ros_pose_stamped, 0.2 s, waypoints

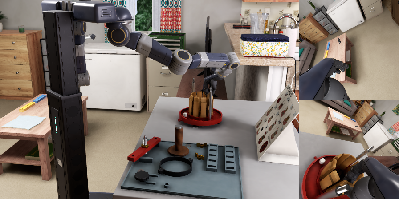R 547 -366 168, 0 3 -100, 4 100 3, 3, tips 15 37 124, 23 54 125, 7 55 125, -10 43 56, -22 42 51. L 238 449 255, 0 -9 -100, -48 -87 8, 96, tips 15 12 123, 21 -106 124, 4 -106 125, -13 -107 122, -28 -104 102. Base. Camera -802 -1464 715, 61 72 -32, 76 -65 -1
right_pose: {position: {x: 0.5468, y: -0.3663, z: 0.1675}, orientation: {x: 0.021, y: 1.000, z: 0.015, w: 0.001}}
right_gripper: {position: 0.0027}
right_thumb: {thumb_x: 0.0151, thumb_y: 0.0371, thumb_z: 0.1238}
right_index: {index_x: 0.0233, index_y: 0.0545, index_z: 0.1253}
right_middle: {middle_x: 0.0068, middle_y: 0.0552, middle_z: 0.1251}
right_ring: {ring_x: -0.0098, ring_y: 0.0429, ring_z: 0.0557}
right_little: {little_x: -0.0218, little_y: 0.0419, little_z: 0.0506}
left_pose: {position: {x: 0.2383, y: 0.4492, z: 0.2548}, orientation: {x: 0.968, y: -0.246, z: 0.009, w: 0.046}}
left_gripper: {position: 0.0960}
left_thumb: {thumb_x: 0.0151, thumb_y: 0.0120, thumb_z: 0.1231}
left_index: {index_x: 0.0211, index_y: -0.1057, index_z: 0.1242}
left_middle: {middle_x: 0.0040, middle_y: -0.1062, middle_z: 0.1253}
left_ring: {ring_x: -0.0125, ring_y: -0.1069, ring_z: 0.1215}
left_little: {little_x: -0.0281, little_y: -0.1044, little_z: 0.1022}
base: {forward: 0.0000, left: 0.0000, turn_left: 0.000}

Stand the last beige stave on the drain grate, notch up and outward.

right_pose: {position: {x: 0.5472, y: -0.3657, z: 0.1620}, orientation: {x: 0.020, y: 1.000, z: 0.015, w: 0.001}}
right_gripper: {position: 0.0000}
right_thumb: {thumb_x: 0.0170, thumb_y: 0.0531, thumb_z: 0.1176}
right_index: {index_x: 0.0214, index_y: 0.0452, index_z: 0.1215}
right_middle: {middle_x: 0.0055, middle_y: 0.0481, middle_z: 0.1213}
right_ring: {ring_x: -0.0099, ring_y: 0.0431, ring_z: 0.0556}
right_little: {little_x: -0.0215, little_y: 0.0419, little_z: 0.0506}
left_pose: {position: {x: 0.2382, y: 0.4492, z: 0.2549}, orientation: {x: 0.968, y: -0.246, z: 0.009, w: 0.046}}
base: {forward: 0.0000, left: 0.0001, turn_left: 0.000}
